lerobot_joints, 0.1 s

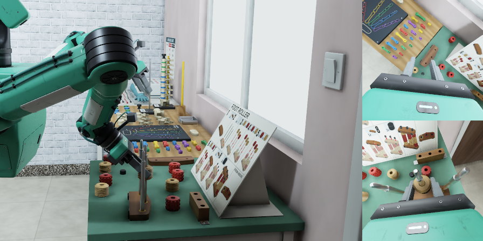R joints 118 23 -124 139 -135 77 124, 482 -80 114, 72 4 -70, 7 -100 1, 42. L joints 146 66 -121 133 85 -97 -84, 469 368 294, 45 35 -82, 61 -79 0, 40. Torso joints 499. Camera 499 -1318 523, 6 98 -20, 100 -6 3
{"right_j1.pos": 117.8, "right_j2.pos": 22.7, "right_j3.pos": -124.3, "right_j4.pos": 139.1, "right_j5.pos": -134.6, "right_j6.pos": 76.6, "right_j7.pos": 123.7, "right_grip.pos": 38, "left_j1.pos": 146.2, "left_j2.pos": 66.0, "left_j3.pos": -121.0, "left_j4.pos": 132.5, "left_j5.pos": 84.8, "left_j6.pos": -97.1, "left_j7.pos": -84.1, "left_grip.pos": 36, "t1.pos": 499.5}

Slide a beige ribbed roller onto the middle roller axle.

{"right_j1.pos": 111.6, "right_j2.pos": 20.7, "right_j3.pos": -128.1, "right_j4.pos": 137.5, "right_j5.pos": -142.2, "right_j6.pos": 78.1, "right_j7.pos": 127.2, "right_grip.pos": 29, "left_j1.pos": 146.3, "left_j2.pos": 66.0, "left_j3.pos": -120.9, "left_j4.pos": 132.4, "left_j5.pos": 85.0, "left_j6.pos": -97.3, "left_j7.pos": -84.3, "left_grip.pos": 36, "t1.pos": 497.8}
